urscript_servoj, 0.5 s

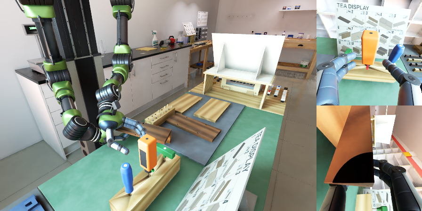R joints 19 -14 90 51 -76 -98, 430 -109 81, 43 90 0, 0 0 100, 8, tips 0 -15 144, 12 11 145, -12 10 145. L joints -51 23 66 -25 -19 132, 612 -258 182, 92 -1 -40, -1 -100 -1, 61, tips 0 40 146, 12 -39 146, -12 -39 147. Torso joints 727. Base. Camera 932 -539 534, -55 70 -46, 79 61 -1
servoj([0.3402, -0.2450, 1.5623, 0.8975, -1.3306, -1.7040]) # right
rq_move(239) # right
set_thumb([0.000, -0.015, 0.144]) # right
set_index([0.012, 0.011, 0.145]) # right
set_middle([-0.012, 0.010, 0.145]) # right
servoj([-0.8947, 0.3951, 1.1577, -0.4437, -0.3287, 2.3049]) # left
rq_move(131) # left
set_thumb([0.000, 0.040, 0.146]) # left
set_index([0.012, -0.039, 0.146]) # left
set_middle([-0.012, -0.039, 0.147]) # left
set_torso([0.727])
set_base([0.000, 0.000, 0.0000])

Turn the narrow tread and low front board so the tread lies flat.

servoj([0.2852, -0.3696, 1.6408, 0.9310, -1.0820, -1.5610]) # right
rq_move(255) # right
set_thumb([0.000, 0.024, 0.118]) # right
set_index([0.012, -0.019, 0.128]) # right
set_middle([-0.012, -0.024, 0.123]) # right
servoj([-0.8946, 0.3960, 1.1550, -0.4446, -0.3274, 2.3059]) # left
set_index([0.012, -0.039, 0.147]) # left
set_base([0.000, 0.000, -0.0002])
